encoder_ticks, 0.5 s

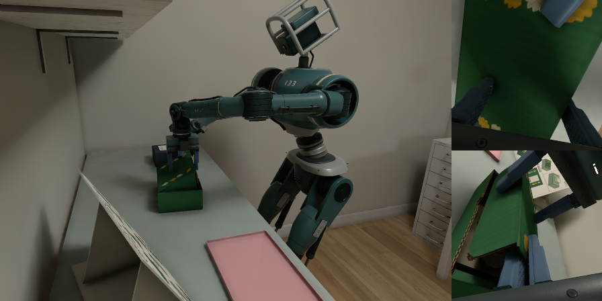R joints 45 52 -65 106 104 -18 -110, 504 -74 130, 45 84 -31, 50 5 86, 7. L joints 93 10 -102 71 98 -81 -35, 519 19 122, -3 1 -100, -100 8 3, 81. Torso joints 377. Base. Camera 769 1066 532, -35 -89 -30, -93 36 2
2558,2637,1303,3249,3226,1847,793,7,3102,2161,882,2853,3159,1131,1651,81,377,0,0,2048

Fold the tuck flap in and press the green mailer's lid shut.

2451,2619,1370,3253,3252,1889,605,0,3082,2164,871,2863,3134,1157,1666,80,376,0,0,2048
